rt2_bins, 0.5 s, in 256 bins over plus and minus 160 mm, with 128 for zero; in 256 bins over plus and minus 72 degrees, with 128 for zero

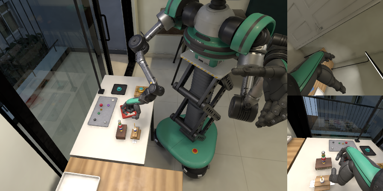R 521 -50 97, 44 16 -88, 33 -94 0, 16, tips 17 25 106, 17 68 108, 6 43 74, -10 40 66, -21 39 60. L 477 417 612, 95 -30 6, -30 -90 31, 96, tips 15 12 123, 21 -106 124, 4 -106 125, -13 -107 122, -28 -104 102. Camera 821 504 912, -41 -56 -72, -78 62 -4

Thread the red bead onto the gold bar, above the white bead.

0 137 37 107 128 125 127 214 128 128 128 128 128 128 128 128 128 128 128 128 128 128 128 128 128 128 128 128 128 0 128 128 128 128 128 128 128 128 128 128 128 128 128 128 128
